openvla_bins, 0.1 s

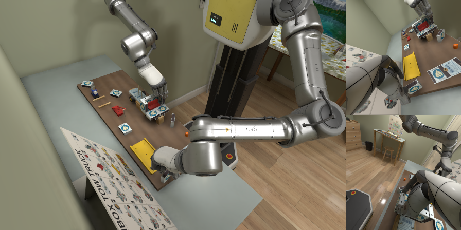R -51 -93 884, 13 60 79, 60 59 -54, 19, tips 15 26 134, 17 74 135, 7 49 68, -11 47 60. L -24 184 670, -11 69 72, 81 48 -34, 13, tips 16 -30 122, 18 -72 123, 7 -47 81, -11 -43 71. Base. Camera 1535, 7 -71 -70

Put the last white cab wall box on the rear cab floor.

128 128 128 128 128 128 45 128 126 128 128 131 128 128 128 128 128 128 128 128 128 128 128 128 128 33 128 128 128 128 128 128 128 128 128 128 128 128 128 128 128
